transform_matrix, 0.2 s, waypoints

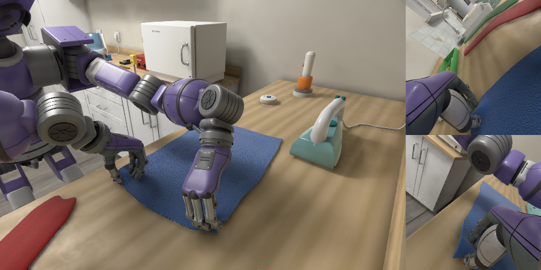R 479 90 18, 0 1 -100, -8 100 1, 19, tips 14 24 125, 21 60 125, 4 56 126, -12 53 122. L 714 113 18, 25 -2 -97, -20 98 -7, 12, tips 14 -32 124, 21 -63 126, 4 -55 125, -12 -53 122. Camera 907 -120 371, -57 66 -49, 76 65 -1
right matrix: -0.997 -0.079 0.003 0.479 -0.079 0.997 0.010 0.090 -0.003 0.010 -1.000 0.018; gripper: 0.019; thumb: 0.014 0.024 0.125; index: 0.021 0.060 0.125; middle: 0.004 0.056 0.126; ring: -0.012 0.053 0.122
left matrix: -0.947 -0.202 0.251 0.714 -0.213 0.977 -0.019 0.113 -0.242 -0.071 -0.968 0.018; gripper: 0.012; thumb: 0.014 -0.032 0.124; index: 0.021 -0.063 0.126; middle: 0.004 -0.055 0.125; ring: -0.012 -0.053 0.122

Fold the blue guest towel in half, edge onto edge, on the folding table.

right matrix: -0.997 -0.079 -0.002 0.478 -0.079 0.997 0.008 0.093 0.001 0.008 -1.000 0.015; gripper: 0.002; thumb: 0.015 0.029 0.124; middle: 0.004 0.050 0.125; ring: -0.012 0.047 0.122
left matrix: -0.948 -0.203 0.246 0.714 -0.214 0.977 -0.016 0.117 -0.237 -0.068 -0.969 0.013; gripper: 0.000; thumb: 0.015 -0.035 0.124; index: 0.021 -0.062 0.125; middle: 0.004 -0.051 0.125; ring: -0.012 -0.047 0.122
